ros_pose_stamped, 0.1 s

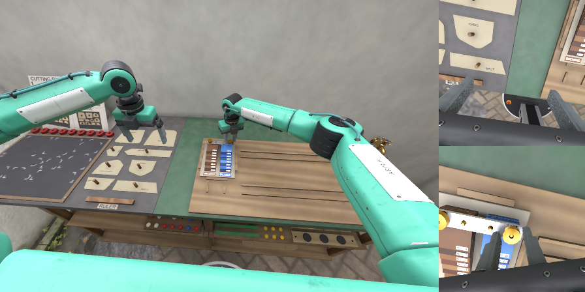R 711 -5 893, 0 0 -100, 39 -92 0, 32. L 509 286 1073, 0 0 -100, 0 -100 0, 110. Base. Camera 136 8 1449, 69 5 -72, 7 -100 0
right_pose: {position: {x: 0.7110, y: -0.0053, z: 0.8925}, orientation: {x: 0.980, y: 0.201, z: 0.000, w: 0.002}}
right_gripper: {position: 0.0321}
left_pose: {position: {x: 0.5088, y: 0.2861, z: 1.0730}, orientation: {x: 1.000, y: 0.000, z: -0.001, w: 0.000}}
left_gripper: {position: 0.1100}
base: {forward: 0.0000, left: 0.0000, turn_left: 0.000}

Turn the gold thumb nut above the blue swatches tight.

right_pose: {position: {x: 0.7112, y: -0.0043, z: 0.8924}, orientation: {x: 0.902, y: 0.432, z: 0.000, w: 0.002}}
left_pose: {position: {x: 0.5087, y: 0.2860, z: 1.0731}, orientation: {x: 1.000, y: 0.000, z: -0.001, w: 0.000}}
base: {forward: 0.0002, left: 0.0002, turn_left: 0.000}
